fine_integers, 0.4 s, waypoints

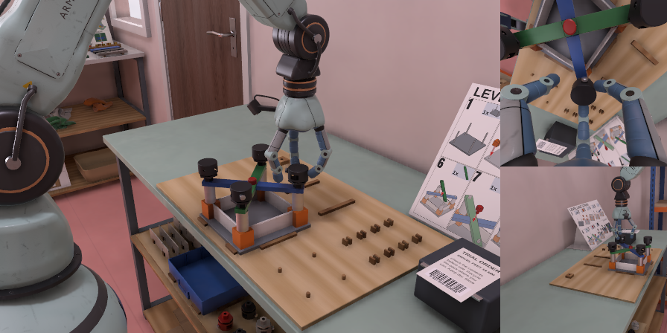R 426 -125 141, 0 0 -100, 98 -22 0, 52, tips 0 -49 146, 23 13 147, -24 13 147. Base. Camera -223 -582 517, 67 60 -42, 66 -75 -3
42643,-12489,14059,-24546,-19598,-84,5214,0,-4870,14606,2282,1335,14736,-2351,1341,14673,0,0,0

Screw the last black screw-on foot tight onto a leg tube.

42606,-12518,14046,-25639,-18155,-85,1656,0,-3030,14357,71,42,13554,-300,160,13653,40,44,-1
